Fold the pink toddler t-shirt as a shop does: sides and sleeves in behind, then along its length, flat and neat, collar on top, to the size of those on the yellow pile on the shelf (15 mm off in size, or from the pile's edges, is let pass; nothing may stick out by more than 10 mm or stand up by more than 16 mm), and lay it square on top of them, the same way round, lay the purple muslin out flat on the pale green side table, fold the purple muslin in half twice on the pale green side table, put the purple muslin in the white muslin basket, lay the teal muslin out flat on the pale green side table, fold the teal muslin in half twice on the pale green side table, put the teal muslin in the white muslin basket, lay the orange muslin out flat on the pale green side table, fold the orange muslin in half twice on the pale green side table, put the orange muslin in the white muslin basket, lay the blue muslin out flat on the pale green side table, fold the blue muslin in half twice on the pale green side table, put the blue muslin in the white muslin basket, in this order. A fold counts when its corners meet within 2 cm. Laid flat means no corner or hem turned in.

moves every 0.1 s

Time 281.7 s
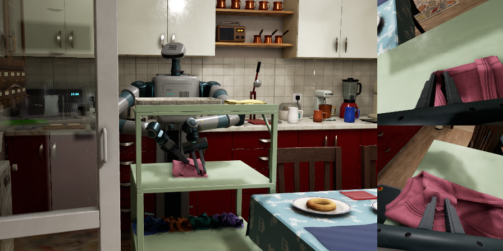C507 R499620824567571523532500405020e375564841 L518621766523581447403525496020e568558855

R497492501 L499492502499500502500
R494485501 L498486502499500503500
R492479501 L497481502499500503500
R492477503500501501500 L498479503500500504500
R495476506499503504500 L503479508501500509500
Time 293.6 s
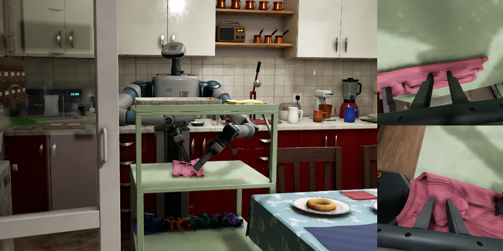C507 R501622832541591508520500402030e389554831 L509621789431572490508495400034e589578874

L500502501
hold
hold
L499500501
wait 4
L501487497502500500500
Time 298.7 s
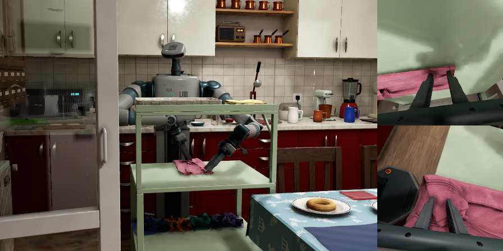C507 R502622845540591514533500405031e391555831 L524622787433572483522498402034e595577878

L503502508
L502502504501500500500
hold
hold
hold
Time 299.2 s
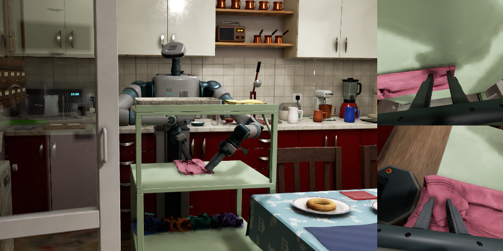C507 R502622846540591514533500406031e391555831 L525622787432572483522498402034e597577880

R499491500
R499483498501499500500
R498475497
R498475493
R495482479500501498500
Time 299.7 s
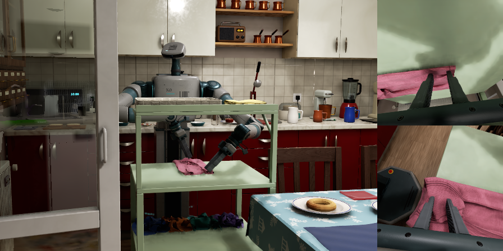C507 R502616844540591515534501406030e390552830 L525622787432572483522498402034e597577880

R493491462501503496500
R492497447501504495500e483498505
R490501441502505494500e484498505
R491501440502505494500e487502505
R490502440501505494500e492504504
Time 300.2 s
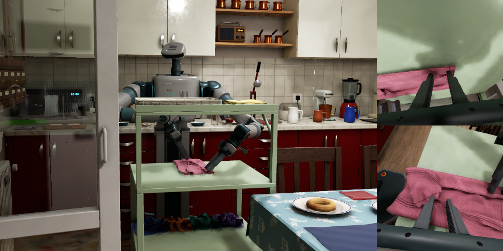C507 R498615823547587515529501404030e384550832 L525622787432572483522498402034e597578880

R491502440501505494500
R490502440501505494500
R490502439501506494500
R491502443501506494500
R495505460
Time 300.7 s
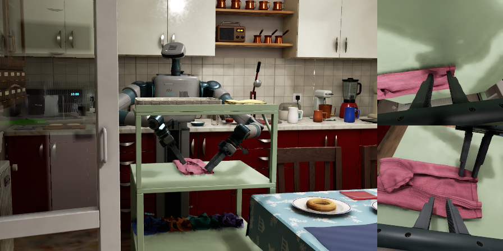C507 R494616799555583513522501402030e384553833 L525622787432572483522498402034e597578880

R500508479
R503509494
R505510500
R505511501
R506510502
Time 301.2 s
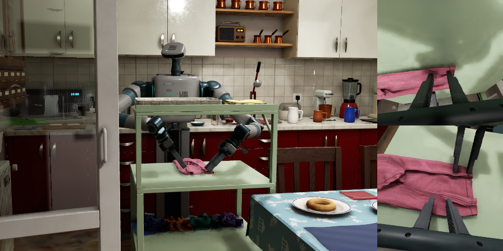C507 R495620796556582512521501402030e386556833 L525622787432572483522498402034e597577880

R508508502
R510505503
R512503504
R513502504
R513501504
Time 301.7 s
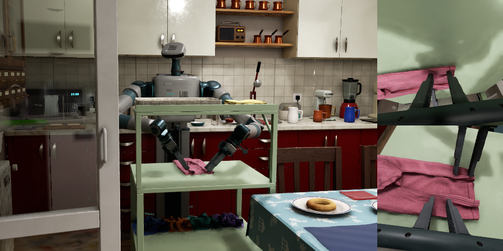C507 R500622797556582512521501402030e389557832 L525622787432572483522498402034e597577880

R513500504
R513500504
R512500503
R509502502
R505503501
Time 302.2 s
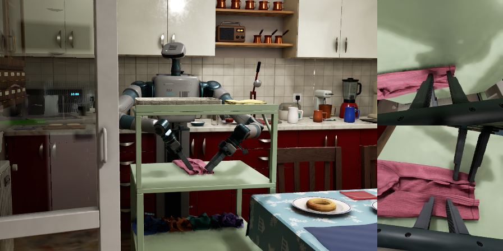C507 R504623798556582512521501402030e393558831 L525622787432572483522498402034e597577880

R502503501
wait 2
R497503500
R493503500
R490503499
R488503499
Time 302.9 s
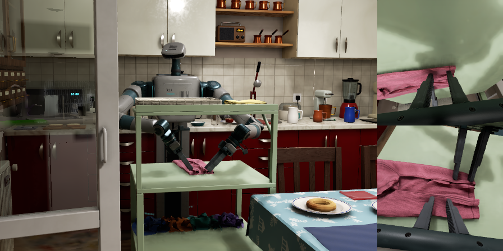C507 R503623797556582512521500402030e392558832 L525622788432572483522498402034e597578880

R487503498
R487503498
R487504498
R488504499
R491504500
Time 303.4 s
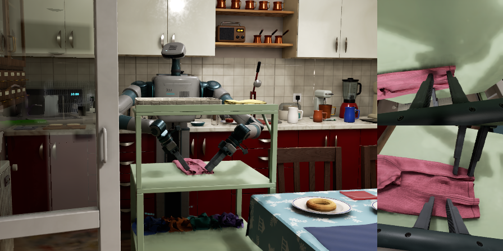C507 R499623796557582512521500402030e389558833 L525622788432572483522498402034e597578880

hold
R496504501
hold
hold
R491488502500501501536 L505487505500500499532
R484475505499501501500 L510474511
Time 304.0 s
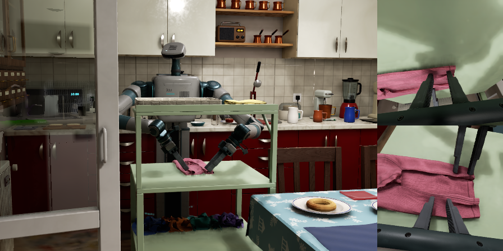C507 R498622796556582512521500402041e388558833 L525622788433572484522498402042e597577880

R477471512497501498500e469484507 L514471526497500499500
R473477522494500495500 L513477543494501498500
R470488529492499493500 L513488556492501498500e543504548
R469492530491499491500 L512492561491501498500e543504553
R469494530491499491500 L512495562491501499500e541502555
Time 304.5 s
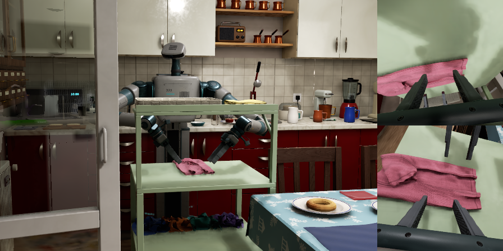C507 R487615804561579505520491402066e370554840 L531614803435572478522490403066e612577894

R468494530491499491500 L512496562491502499500
R468495531491498491500 L512496562491502499500
R470494529492498491500 L512495559491502498500
R479496521494499493500 L508496543
R489497512 L504498524
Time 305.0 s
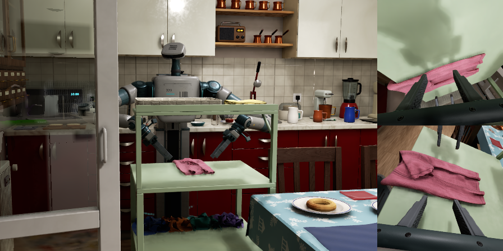C507 R475613815570571497519477405066e351555854 L535612827436571470520477405066e626575916

hold
hold
hold
L500498502499500500500
L500498502
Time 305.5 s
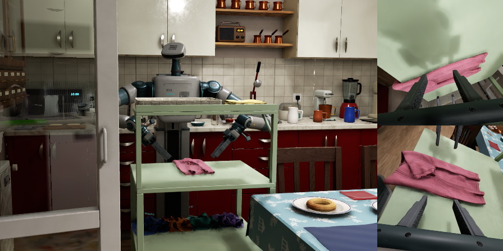C507 R474613816571570496519476405066e350555855 L536612828436571470519476405066e627575918

hold
hold
R500498501e502497498 L500498501e499498499
R500491501e502491498 L500491501e499492498
R500482501e501483498 L500482501e499484498
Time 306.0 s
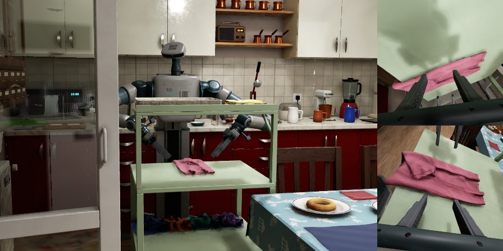C507 R474611816571570496519476405066e350554855 L536611828436570469519476405066e627575918

R499472501e501477499 L500472501e499477497
R499469501e501473499 L500468501e499473497
R499469501e501472499 L499469501e499472498
R500470501e502472498 L499470501e499472498
R500471501e502473498 L500472501e499473498
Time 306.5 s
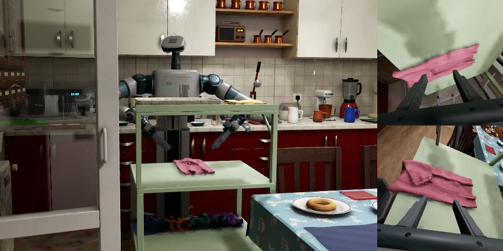C507 R474599816571570496519476405066e350543855 L536599828436570469519476405066e628564918

R500473501e502475499 L500473501e499474498
R500478501e502477499 L500478501e498476499
R500485501e503483499 L500485501e498482500
hold
hold
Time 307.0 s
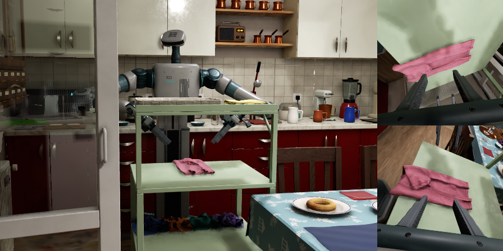C507 R474593816571570496519476405066e350535855 L536592829436570469519476405066e627555918

hold
hold
R496502514494500498500 L498502514494500499500
R492506527488499497500 L497506527488500498500
R489510538483499495500 L495510540483500497500
R489509542481499494500 L495510544480500497500
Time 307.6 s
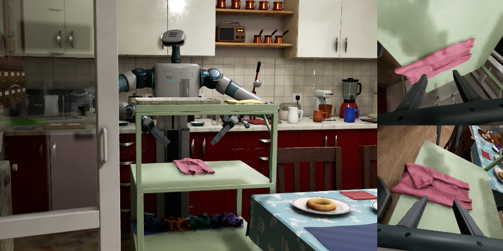C507 R472595822573568490519466408066e345536860 L535594834438568462519466408066e630556927

R489509543481499494500 L494510544480500497500
R489510542481499494500 L494511543480500497500
R489510541481498494500 L494511542481500497500
R490510540481498494500 L495510541481500497500
R493510533483499495500e486519538 L495510533484500497500
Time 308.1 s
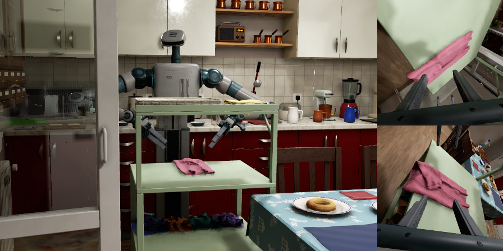C507 R468599838578557474517441421066e335543878 L533599851441558444517442421066e633557949

R496511524486499496500e492519530 L494511524486500497500
R499512516489500497500e497521526 L495513515489500498500
R500513512490500498500e499527530 L495513511490500498500
R500513511490500498500e501534538 L495513510490500498500
R500513513489500498500e503540547 L494513512489500498500
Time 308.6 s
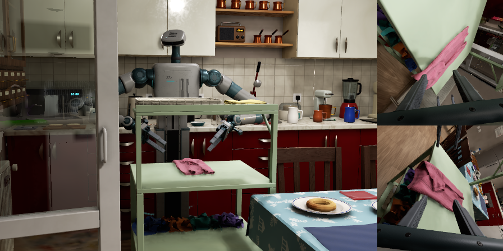C507 R467604845581548466514428432066e333552891 L531604858442550435515428432066e630562962

R500514514489500498500e505542554 L494515513489500498500
R500516514488501497500e507541557 L494516514488500497500
R499517514487501497500e509538559 L494517513488500497500
R499522516484501497500e513539567 L493521516485500497500
R499526521481501496500e518539574 L491525519481500496500
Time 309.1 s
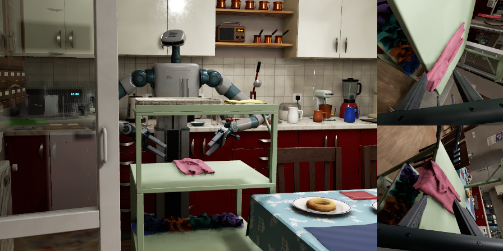C507 R467611851583539459512417445066e336568913 L529611863444540428512417445066e622570975

R499530524478501496500 L489530523478499495500
R498531526477501495500 L489531525477499495500
R498524521482501497500 L491525520482499496500
R499515513489501498500 L495515513
L498506505
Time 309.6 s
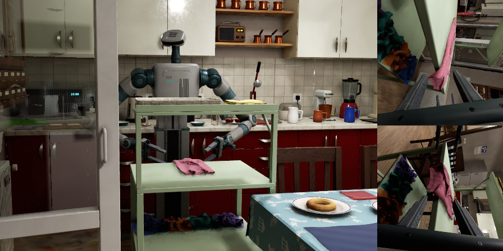C507 R467621860584522450507405469066e343579936 L525621872446523419507405469066e605580994

hold
hold
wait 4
L499500500
hold
hold
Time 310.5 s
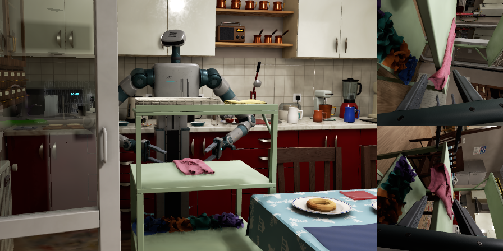C507 R467622860584522450506405470066e343579937 L525622872446522419507405469066e604581995

L500499500
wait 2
R505503499495500499510 L495503498494500499510
R511507499489500497500 L489507495488500497500
R516510498484500496500 L484510493484500496500
R517510498483500496500 L483510491483500496500
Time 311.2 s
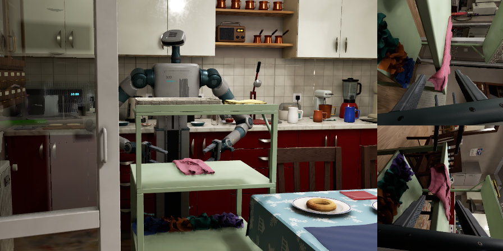C507 R470624859584515448504402479076e347583938 L522624870446516417504402479076e597585996

R519507495487500497500 L483507488488500497500
R520504492e517516489 L484504485493500499500
R521501489e514513485 L484501482
R521500489e513511483 L485501481
R521500488e513511484 L484500480
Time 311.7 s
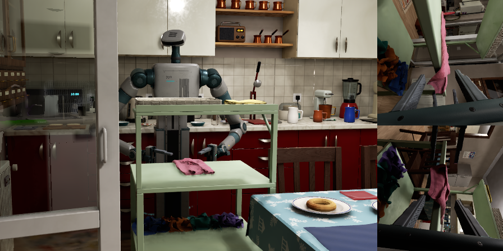C507 R477626856585507447501401490076e355590935 L516626864446507416503401490076e588593992

R521499489e513511486 L486499482
R515496492e509507490 L489496487
R508493497e503503495 L494493493
R503493500e500500498 L498493498
Re499499499
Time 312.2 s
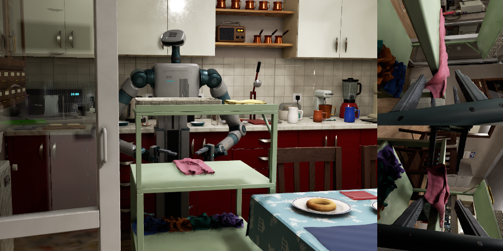C507 R483624853585507447502401490076e358592931 L512624859446508416502401490076e586596987

hold
hold
hold
L495500500
R501500501500500501500 L492500500499500499500
L491500500
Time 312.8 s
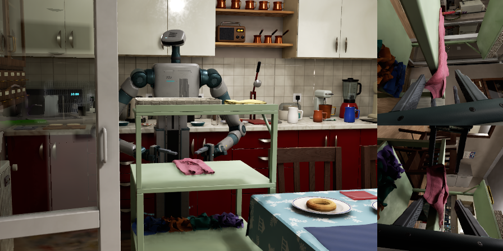C507 R483624853585507447502401490076e358592931 L511624859446507416502401490076e586596987

hold
L498499501500500500500
hold
hold
R500499501500500500460 L500500501500500500460
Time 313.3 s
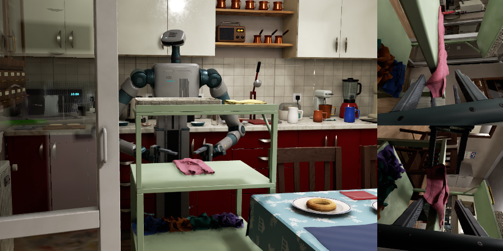C507 R483624853585508447503401490076e358592931 L509624859446507416502401490076e585597987

R500499501500500500460 L500500500500500500460
R500499501500500500460 L500500500500500500460
R500499501500500500460
L500499501
L500499501500500500460
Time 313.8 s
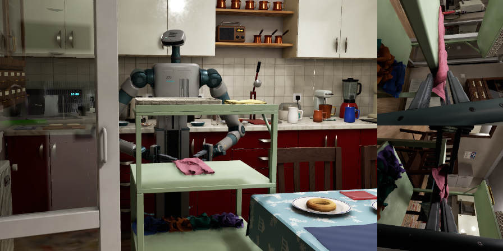C507 R483624853585508447503401489005e358592932 L509624859446507416502401490024e585597987

L500499501500500500463
hold
hold
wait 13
R500497502505501501500 L500497503505500501500
R499496504509501502500 L499496504510500502500
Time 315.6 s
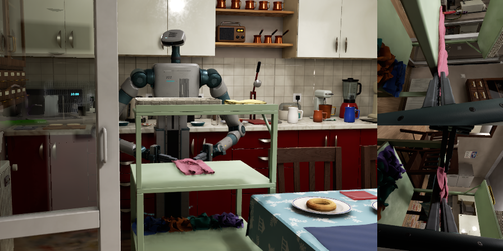C507 R483624853584509447503401487005e358592932 L509624859446509416502401487004e585596987

R499494506514500502500 L499494506514500503500
R499494507515500503500e502501517 L499493507515500503500
R498493507515500503500e505502520 L499493507515500503500
R499493508516500503500 L499493507516500503500
R498493508516500503500 L498494507516500504500e525489483
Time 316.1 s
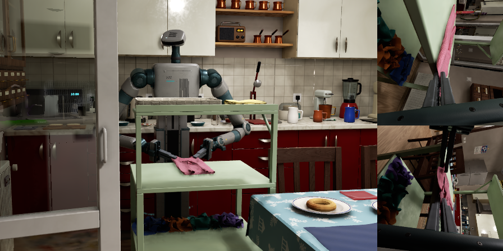C507 R483622856584524450507406467005e359593939 L509621861446524419507406467004e594593984

R499494507516500503500 L498493507516500504500e525490481
R498494506515500503500 L498494507516500504500e524490480
R498493506516500503500 L499493507516500503500e522491479
R498491507516500503500 L499492507517501503500e521491478
R498490507517500504500 L499491507517501503500e520491476
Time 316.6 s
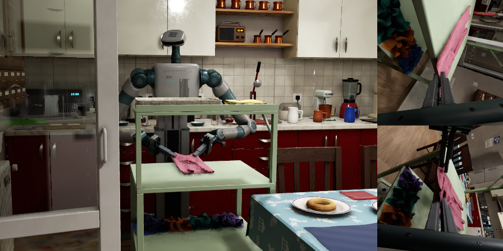C507 R482619858582538457511416447005e363595944 L509619864445539426511416447004e602589976

R499489507518500504500 L498489507518501504500e519491474
R498489507518500504500 L498488507518500504500e517492472
R499489507518500504500 L498488508519500504500e516492472
R498489507518500504500 L498489508519500504500
R499488507518500504500 L498489508518501504500
